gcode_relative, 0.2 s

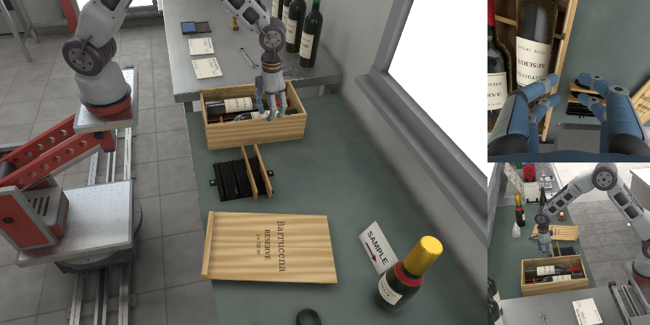R 805 -239 153, 1 -12 -99, 26 -96 12, 29, tips 19 -22 146, 18 22 147, -18 22 147, -18 -22 146. Base. Camera 532 -1069 835, 15 67 -73, 98 -21 1

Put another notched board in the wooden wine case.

G91 G1 X-7.8 Y-24.3 Z-9.0 A1.6 B-1.8 C-16.1 S29.1
